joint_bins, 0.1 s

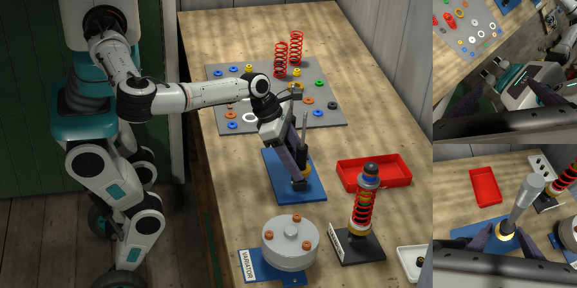R joints 111 83 -120 104 -115 61 -124, 503 -523 84, 45 -23 -86, -46 -89 0, 70. L joints 144 35 -96 88 -20 104 -145, 276 92 466, -28 -31 -91, -51 -76 42, 128. Torso joints 345. Base. Camera 76 -1685 1124, 14 77 -62, 98 -18 -1

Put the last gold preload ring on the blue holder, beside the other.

129 134 130 139 125 134 130 139 128 128 128 128 128 128 128 255 128 128 128 128
